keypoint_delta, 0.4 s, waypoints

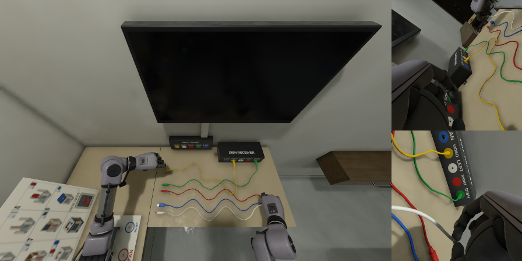R 370 738 83, 56 80 23, -18 -15 97, 0, tips 14 38 108, 21 54 110, 5 45 63, -12 43 56, -28 40 51. L -190 666 244, 27 91 31, -95 30 -8, 10, tips 16 -29 108, 22 -64 109, 5 -43 74, -11 -40 66, -27 -38 59. Base. Head 0 55. Camera 809, 0 82 57, 100 0 0

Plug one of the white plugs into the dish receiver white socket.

R483484540472509531461510527t503512494i499488492m500500500r500499501l500499501 L500500500496501500504499500t500500500i500500500m500500500r500500500l500500500 B500500500
